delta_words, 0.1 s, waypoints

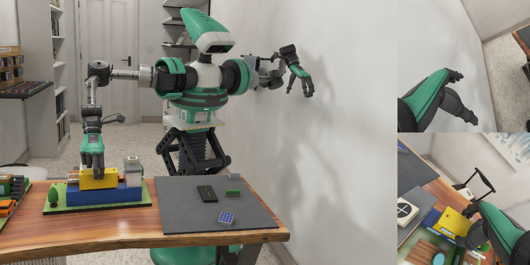R -325 452 1114, 1 100 2, 29 1 -96, 46, tips 14 16 124, 24 76 126, 6 77 125, -10 43 56, -22 42 51. L 485 211 1640, 0 100 -1, -56 0 83, 96, tips 15 12 123, 21 -106 124, 4 -106 125, -13 -107 122, -28 -104 102. Base. Camera 1336, 1 25 97, 100 -5 0

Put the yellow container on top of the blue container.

R down 5 tipnear 1 close 15t501520496i498490498m500490497r500499500l501499501 L right 0 ccw 1 B500500500
